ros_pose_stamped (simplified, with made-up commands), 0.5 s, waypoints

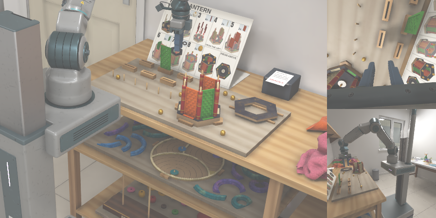R 610 -51 189, 0 -1 -100, 95 30 0, 28. Base. Camera -1044 -1118 1027, 72 49 -50, 58 -81 5
pose: {position: {x: 0.6102, y: -0.0508, z: 0.1893}, orientation: {x: 0.591, y: 0.806, z: -0.003, w: 0.001}}
gripper: {position: 0.0280}
base: {forward: 0.0000, left: 0.0000, turn_left: 0.000}

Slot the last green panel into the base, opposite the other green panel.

pose: {position: {x: 0.6791, y: 0.0504, z: 0.1599}, orientation: {x: 0.708, y: 0.706, z: 0.000, w: -0.002}}
base: {forward: 0.0002, left: 0.0000, turn_left: 0.000}
